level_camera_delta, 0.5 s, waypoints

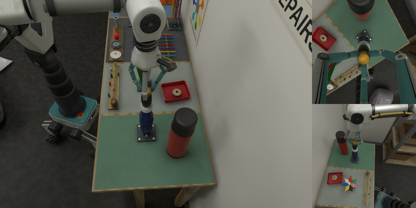R -11 579 426, 0 100 0, -89 0 -45, 26, tips 0 -20 198, 16 9 199, -17 10 199. Base. Camera 911, 3 84 54, 100 -4 0

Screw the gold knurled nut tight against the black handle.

R500499500500507500485t500508498i489493496m511491496 B500500500
